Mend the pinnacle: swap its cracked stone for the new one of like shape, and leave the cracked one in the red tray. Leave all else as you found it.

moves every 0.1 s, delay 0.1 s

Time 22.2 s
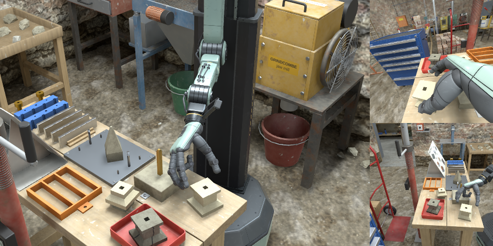C534 R507731528540571442418500443097t520499649i531615650m508615650r486548579e520695667

R507518490t499511500i500491500m500489500
R503509495500500500500t500511500i500490500m500489500
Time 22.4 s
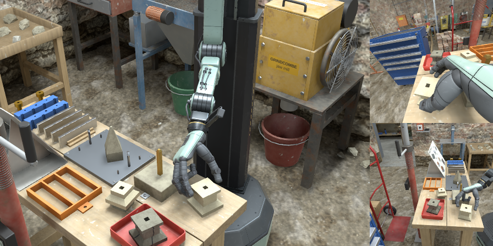C534 R509736525541570442418501443084t520506649i531610650m508608650r486548579e520695664

R501503499t500511500i500489500m500489500
Rt500511500i500489500m500489500
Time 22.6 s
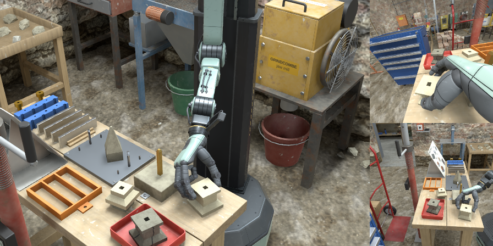C534 R509738525541570442418500443071t519512649i531604650m508601650r486548579e520695663

Rt500510500i500489500m500489500
R500500500t500497500i500494500m500495500
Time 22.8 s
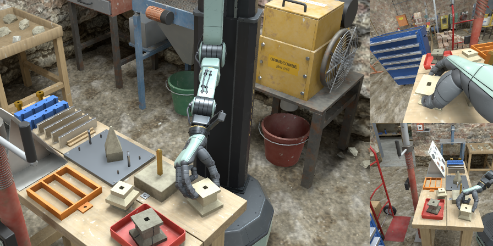C534 R509738525541571442418500443061t519516649i531598650m508595650r486548579e520695663

Ri500501500m500495500
Rt500506499i500497499m500497499
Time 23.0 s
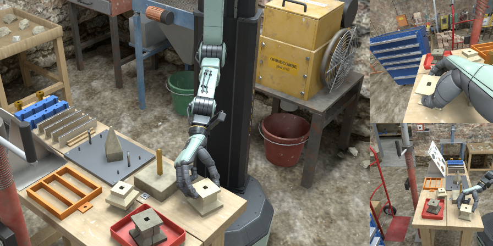C534 R509738525541571442418500443060t519515649i531597650m508591650r486548579e520695663

Rt501523497i499489499m500490497r500501497
Rt503537492i499481497m500484494r500500496
